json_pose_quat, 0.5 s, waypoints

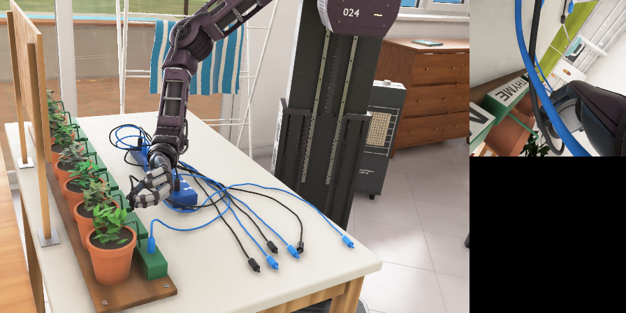R 444 -458 94, 75 -63 -19, 65 76 0, 8, tips 13 29 104, 20 50 105, 4 50 104, -9 36 47, -18 35 42. Base. Camera 1209 -298 536, -92 3 -40, -1 100 9
{"arm": {"position": [0.444, -0.458, 0.094], "rotation": [0.597, 0.266, 0.724, -0.218], "gripper": 0.008, "thumb": [0.013, 0.029, 0.104], "index": [0.020, 0.050, 0.105], "middle": [0.004, 0.050, 0.104], "ring": [-0.009, 0.036, 0.047], "little": [-0.018, 0.035, 0.042]}, "base": [0.000, 0.000, 0.000]}

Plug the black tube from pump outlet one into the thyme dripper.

{"arm": {"position": [0.444, -0.457, 0.072], "rotation": [0.598, 0.263, 0.724, -0.222], "gripper": 0.000, "thumb": [0.015, 0.052, 0.094], "index": [0.018, 0.040, 0.102], "middle": [0.004, 0.038, 0.099]}}
